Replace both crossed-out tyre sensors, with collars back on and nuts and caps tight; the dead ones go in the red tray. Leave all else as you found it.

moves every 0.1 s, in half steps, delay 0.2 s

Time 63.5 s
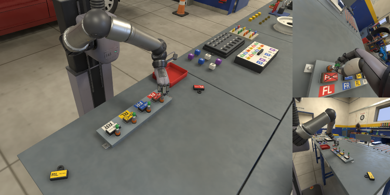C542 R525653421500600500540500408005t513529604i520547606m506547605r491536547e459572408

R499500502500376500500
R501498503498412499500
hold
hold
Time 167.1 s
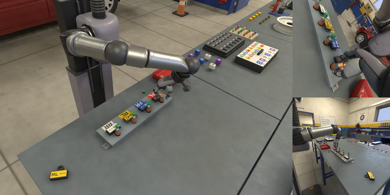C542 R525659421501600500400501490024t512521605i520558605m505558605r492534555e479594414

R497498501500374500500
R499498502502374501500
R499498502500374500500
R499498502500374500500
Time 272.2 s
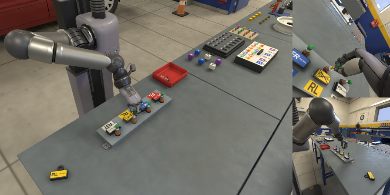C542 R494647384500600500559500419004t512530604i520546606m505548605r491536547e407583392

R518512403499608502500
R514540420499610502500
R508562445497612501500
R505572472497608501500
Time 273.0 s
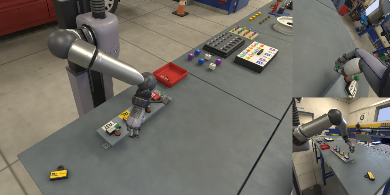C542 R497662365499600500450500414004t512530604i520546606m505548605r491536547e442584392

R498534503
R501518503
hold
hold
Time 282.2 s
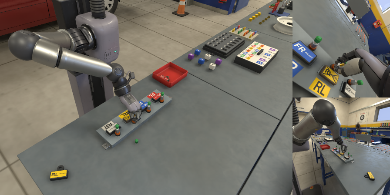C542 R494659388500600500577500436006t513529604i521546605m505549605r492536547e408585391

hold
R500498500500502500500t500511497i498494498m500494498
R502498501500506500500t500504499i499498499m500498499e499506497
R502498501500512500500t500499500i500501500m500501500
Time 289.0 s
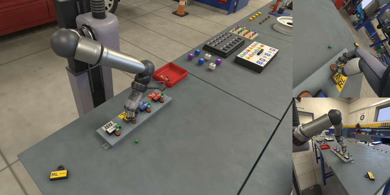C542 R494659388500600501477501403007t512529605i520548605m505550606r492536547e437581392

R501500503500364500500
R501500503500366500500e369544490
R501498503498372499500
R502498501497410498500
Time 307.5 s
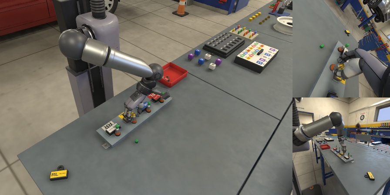C542 R494659388500600500408500460024t513521604i520558605m505558605r492534555e449585394

R499500502500634500500
R499500502500634500500
R499498502500634500500
R501498503500634500500
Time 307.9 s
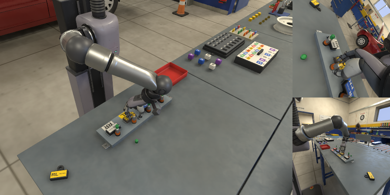C542 R494659388500600500413500549024t513521604i520558605m505558605r492534555e449589392

R501496503500634500500e423512474
R501498503500634500500e403520472
R498498503502634501500e388520476
R498498503502634501500
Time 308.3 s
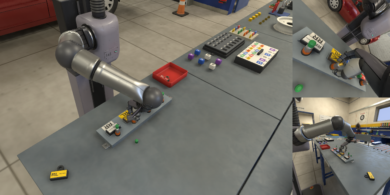C542 R494659388500600499466501594024t513521604i520558605m505558605r492534555e437591388

R501496503500636500500
R502496504500636500500
R502498504500636500500
R501498503501634498500
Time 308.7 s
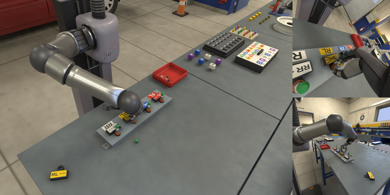C542 R494659387499600499554501584024t513521604i520558605m505558605r492534555e417591387

R502498504501626498500
R502496504502588497500
R502496504501546498500
hold
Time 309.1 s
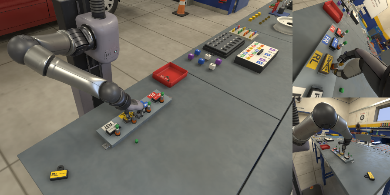C542 R494659388499600500595501531024t513521604i520558605m505558605r492534555e407583392

hold
hold
Rt500504500i500496500m500496500
R502498501500498500500i500495500m500495500
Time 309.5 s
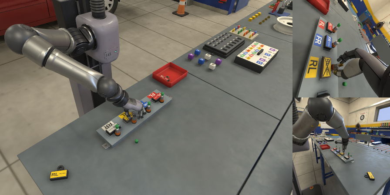C542 R494659388500600500598500519024t513521604i520558605m505558605r492534555e407581393

R502498501500496500500t500504500i500495500
Rt500504500i500495500m500495500
R501498503500496500500i500495500m500495500
R501498503498494499500t500503500i500495500m500495500
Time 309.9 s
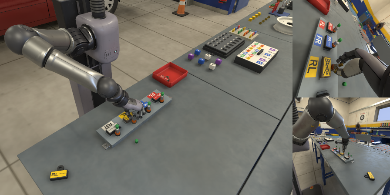C542 R494659388500600500598500521012t513526604i520551605m505552605r492534555e407581393

R501498503498492499500t500499500i500494500m500495500
R502500501500484500500i500494500m500501500
R502500501500450500500t500502499i500499499m500499499
R500500500499410502500t500508498i499499498m500497498
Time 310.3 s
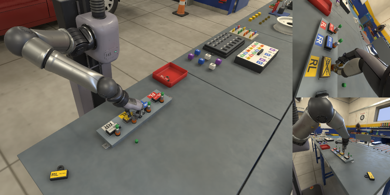C542 R494659388500600500597500526010t513525605i520547606m505549606r492534555e407583392

R498500499500380500500t501511497i499498498m500495498r500500497
R500498500501368498500
R503498502503366499500t500510497i499495499m500495498
R502498504503366499500t499510497m500494497r500500498
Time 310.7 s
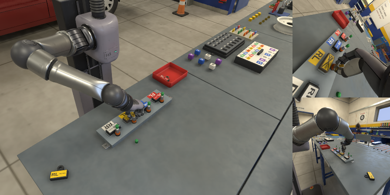C542 R494659387499600499556501583007t514528604i520547605m505549605r492534553e414592387

R502498504500364500500r500500498
R501498503500364500500r500500498
R501498503500366500500r500500498
R501498503500366500500
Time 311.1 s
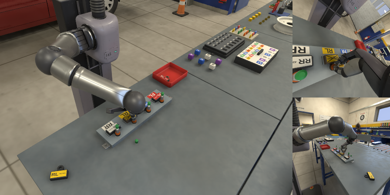C542 R494659388500600500487500599007t514528604i520546605m505548605r492534551e433594386

R499498502499366502500t499511497r500501498
R499498502499366502500
R499498502497366501500e545468526
R501498503498366499500e533448533
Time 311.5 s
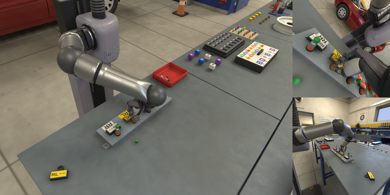C542 R494659388500600500414500551007t514528604i520546605m505549605r492535548e446593389

R501498503500366500500r500501499
R499498502499366502500e500450522
R499498502499366502500
R499498502500366500500
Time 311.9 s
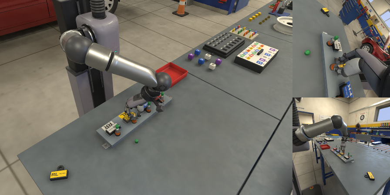C542 R494659388500600500402500482007t514528604i520546605m505549605r492536547e450585394

R501498503500366500500
R501500503500366500500
R501500503500366500500
R501498503500366500500
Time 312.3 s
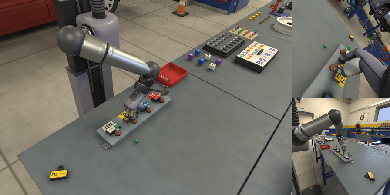C542 R494659387500600500445500416007t514528604i520546605m505549605r492536547e442579394

R499498502500366500500
R499498502500366500500
R499498504500366500500
R499500504500368500500e373556491
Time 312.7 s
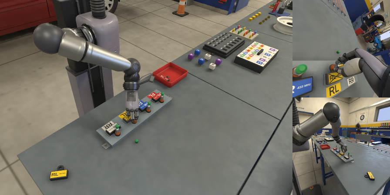C542 R494659387500600501533501406007t513528604i520546605m506549605r492536547e424579392

R501500503498376499500
R502500501498384499500e417552501
R502498501498410499500
R503494499498446499500
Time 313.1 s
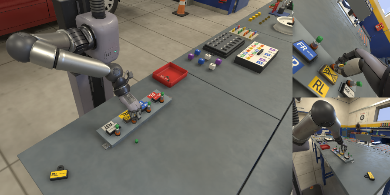C542 R494659388499600501584501446007t513528604i520546605m506549605r492536547e404588391

R503492499
R502490501
hold
hold
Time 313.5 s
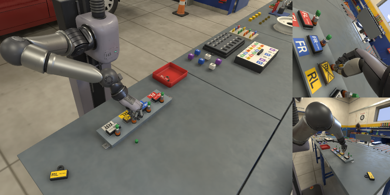C542 R494658388500600500595500467007t513528604i520546605m506549605r492536547e401590391

hold
R502498501
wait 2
R501480503
R501462503500506500500
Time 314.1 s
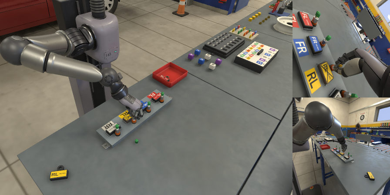C542 R494657388500600500594500467007t513528604i520546605m506549605r492536547e401589392

R501450503500534500500
R503450499500570500500
R517454485500600500500
R537460467497618501500
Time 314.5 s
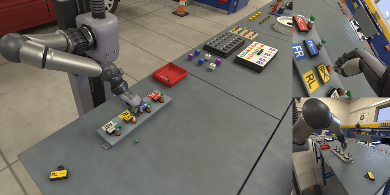C542 R494650388499600501587501451007t513528604i520546605m506549605r492536547e401585393

R558480450497626501500
R567506444498626499500e671458515
R558538455498626499500e671494513
R539560468498626499500
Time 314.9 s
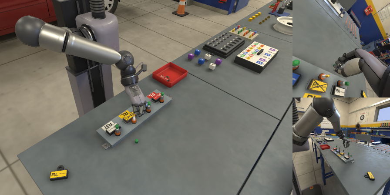C542 R502646380499600500532501405007t513528604i520546605m506549605r492536547e424573396

R519570486498622499500
R509568497497610498500
R503566502498574499500
R501564503498538499500
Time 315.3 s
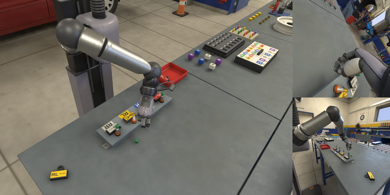C542 R507658376500600501460501408007t513528604i520546605m506549605r492536547e449578398

R498552503
R496538502
hold
R499508502
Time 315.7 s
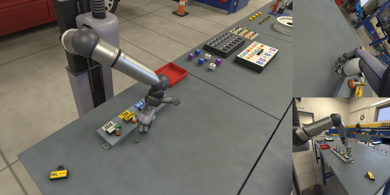C542 R507668376500600500445500416007t513528604i520546605m506549605r492536547e455584397

hold
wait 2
R501498503499498502500t500508498i500498499m499495498
Rt500503499i500499499m500498499
Rt500499500i500501500m500501500
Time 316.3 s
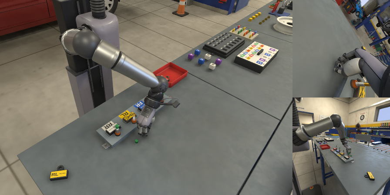C542 R507668376500600500446500416007t513528604i520546605m505549605r492536547e456584397

R502500501500500500500t500498500i500502500m500502500
Rt500497500i500504500m500503500
R499496502t500496500i500505500m500504500
R499478502t500491500i500512500m500509500r500499504
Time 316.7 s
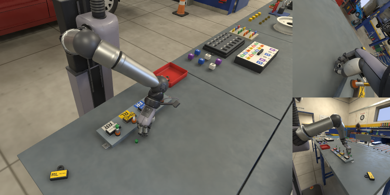C542 R507669376500600500446500416011t513526604i520548605m505551605r492536547e456585397

R499458502t500493500r500498505
R501440503500502500500m500506500r500498505
R499430504i500503500r500499504
R495422507r500500503
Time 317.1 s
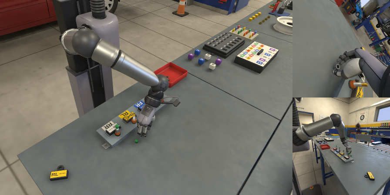C542 R507663376500600500446500416028t512518604i520559605m505560605r492534552e454582398

R488420514
R469430532
R450446548r500500501
R438478559
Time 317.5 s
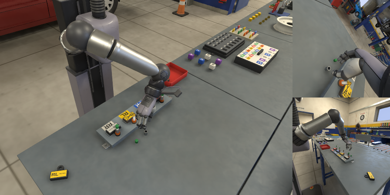C542 R506651377500600500446500416030t512518604i520560605m505561605r492534555e449575399

R439510557
R457540541
R481556521
R495564507
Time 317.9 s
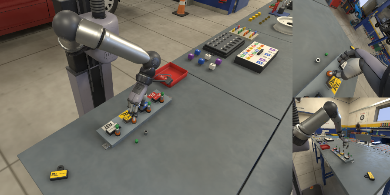C542 R495650387500600500446500416030t512518604i520560605m505561605r492534555e441571400

R501562503
R499550502
R501534503
R501518503
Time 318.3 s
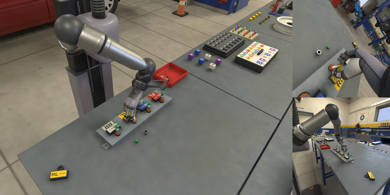C542 R494660388499600500446500416030t512518604i520560605m505561605r492534555e445575398

hold
hold
hold
Rt500504500i500496500m500496500
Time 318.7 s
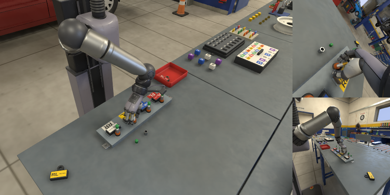C542 R494663388500600500446500416030t512518604i520560605m505561605r492534555e446576398

Rt500505500m500495500
Rt500505500i500496500m500495500
Rt500504500i500496500m500495500
Rt500504500i500496500m500495500
Rt500504500i500496500m500495500
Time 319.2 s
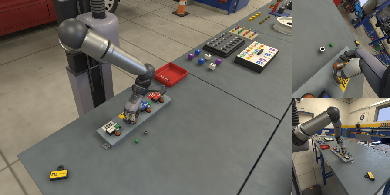C542 R494663388500600500446500416021t513522604i520556605m505556605r492534555e446576398

Rt500504500i500495500m500495500
Rt500504500i500495500m500495500
Rt500499500i500495500m500499500
Rt500504499i499499500m500498499
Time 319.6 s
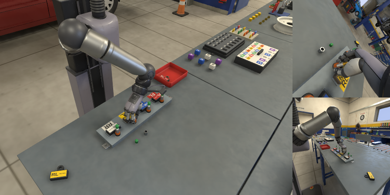C542 R494663388500600500446500416013t513526605i520551605m505550606r492534555e446576398

Rt501509498i499498499m500497498r500500498
Rt501508498i499499499m500498499
R499496502i499497499m500497499r500500497
R500482500
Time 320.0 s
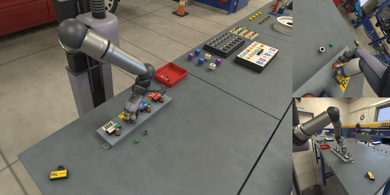C542 R494663388500600500446500416011t513526605i520551606m505550605r492534554e446576398

R500464500r500500498
R501448503r500500498
R501442503r500501498
R503440502
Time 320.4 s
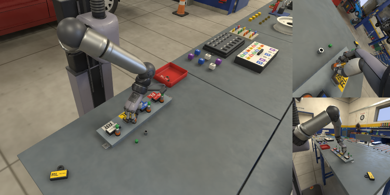C542 R494658388500600500446500416011t513527604i520551606m506550606r492534551e444574398

R512440501r500501499
R539450500m500496498
R569464499t500507498
R594488497i500496498r500500499
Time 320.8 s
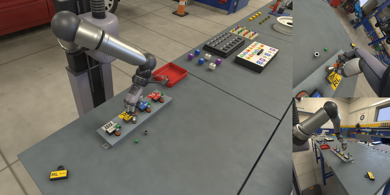C542 R495649387500600500445500416011t513527604i520551606m506550606r492535550e442570400

R604512496
R587540497t500508498
R559560499i499496499r500501499
R530572499
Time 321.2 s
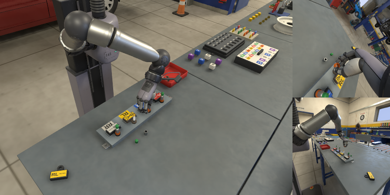C542 R513649386499600500445500416011t513527604i520550605m506549605r492535549e456575404

R512574501m499496499
R502572501
R501566503
R499552502
